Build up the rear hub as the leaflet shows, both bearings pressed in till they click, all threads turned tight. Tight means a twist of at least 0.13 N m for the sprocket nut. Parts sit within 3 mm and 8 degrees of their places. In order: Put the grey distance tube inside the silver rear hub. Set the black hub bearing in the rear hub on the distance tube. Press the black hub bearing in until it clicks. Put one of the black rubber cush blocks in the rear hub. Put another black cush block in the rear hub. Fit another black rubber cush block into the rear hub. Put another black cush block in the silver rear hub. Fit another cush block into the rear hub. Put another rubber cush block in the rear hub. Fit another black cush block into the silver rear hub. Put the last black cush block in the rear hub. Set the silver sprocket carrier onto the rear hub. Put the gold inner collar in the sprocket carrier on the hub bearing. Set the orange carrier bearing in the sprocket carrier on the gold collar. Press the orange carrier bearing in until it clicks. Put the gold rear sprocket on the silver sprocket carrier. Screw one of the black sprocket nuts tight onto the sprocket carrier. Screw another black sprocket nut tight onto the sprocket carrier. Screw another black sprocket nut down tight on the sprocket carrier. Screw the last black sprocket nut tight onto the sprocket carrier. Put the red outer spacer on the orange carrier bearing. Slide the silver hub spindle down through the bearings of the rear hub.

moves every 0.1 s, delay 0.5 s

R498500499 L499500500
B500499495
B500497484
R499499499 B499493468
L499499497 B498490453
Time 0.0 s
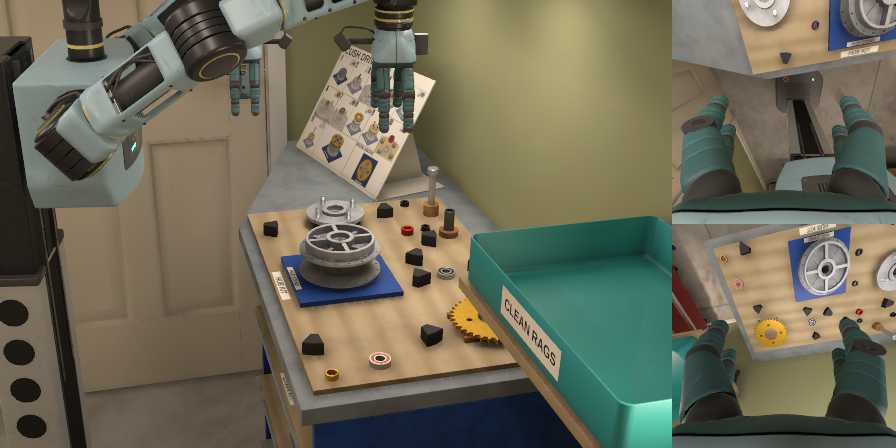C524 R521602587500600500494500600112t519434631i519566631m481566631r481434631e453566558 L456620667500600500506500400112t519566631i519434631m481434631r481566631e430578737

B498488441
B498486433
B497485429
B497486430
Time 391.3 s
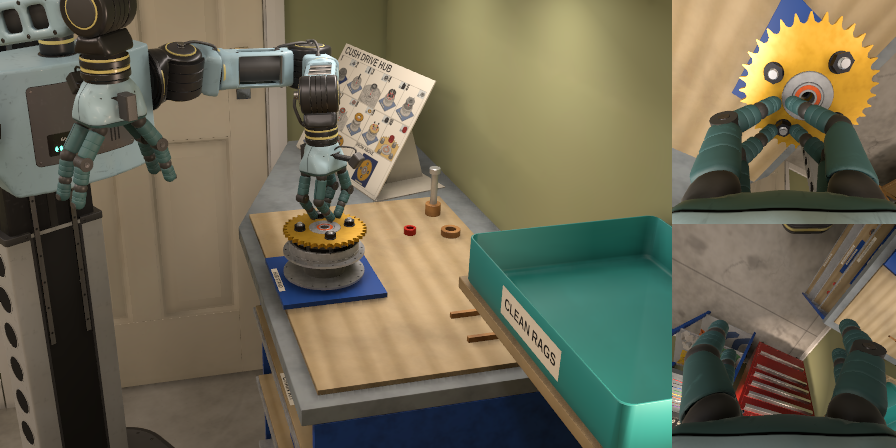C524 R430601513500600500572500569112t519434631i519566631m481566631r481434631e364566546 L495661623504600495420500441002t519508630i519490629m481485631r481514631e486612702

L495501500499527500500
Lr500494498
L498501499500505500500t500495498i500506497m500515494r500484494
Lt500488494i500517491m500525488r500474488
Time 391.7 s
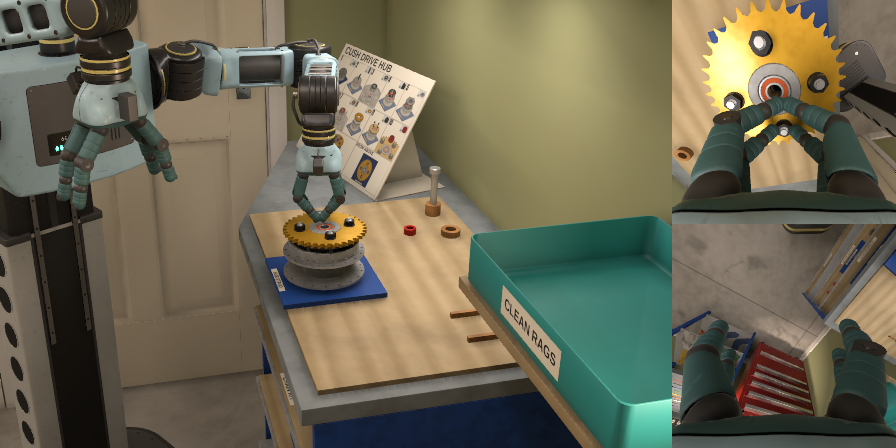C524 R430601513500600500572500569112t519434631i519566631m481566631r481434631e364566546 L491661622498600493403500526000t519506628i519494627m481486631r481514631e486612702

Lt500486493i500521489m500528485r500471485
Li500516491
Lt500496498i500507497m500518491r500481491
Lt500501500i500499500m500511495r500487495
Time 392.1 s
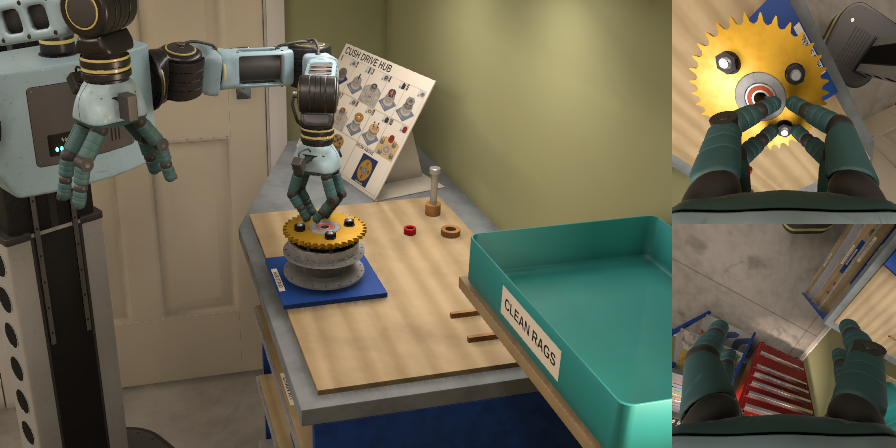C524 R430601513500600500572500569112t519434631i519566631m481566631r481434631e364566546 L491661623497600493408500540002t519509629i519490629m481486631r481515631e486612702

L499499499499495500500t500504501i500496501m500508496r500490496
L501498499499487500500t500510503i500490503m500501499r500497499
L503498499500471500500t500514503i500486504m500495500r500503500
L506498498500455500500t500512502m500494500r500504500
L508498500500440500500m500494500r500504500
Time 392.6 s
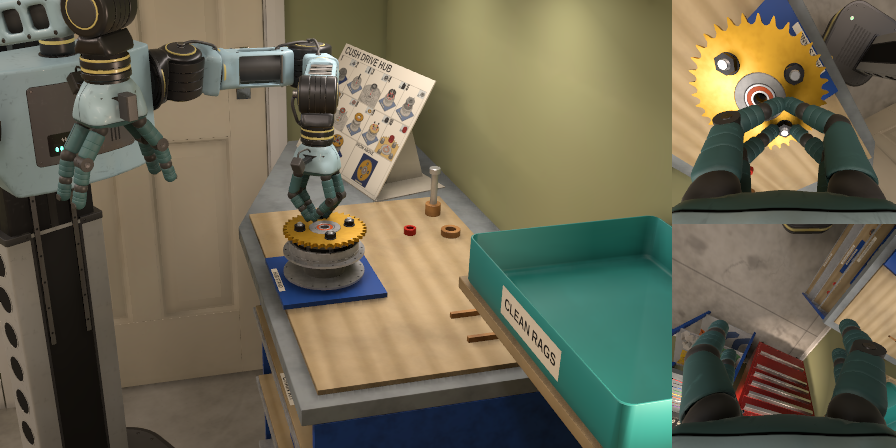C524 R430601513500600500572500569112t519434631i519566631m481566631r481434631e364566546 L491661622497600494409500541000t519506628i519494627m481487631r481515631e486612702

L509499502500430500500m500497500
L509499504500430500500i500499500r500501500
L508500505499435500500t500499500
L505500504500452499500i500501500
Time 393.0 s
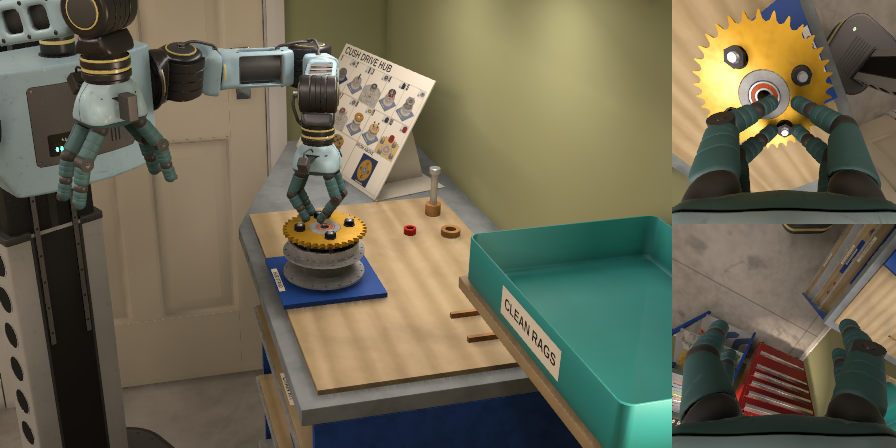C524 R430601512500600500572500569112t519434631i519566631m481566631r481434631e364566546 L492660622499600493402500518020t519519631i519482631m481483631r481518631e486612702

L502501503500471499500
L500500501t500499500
Li500501500
hold
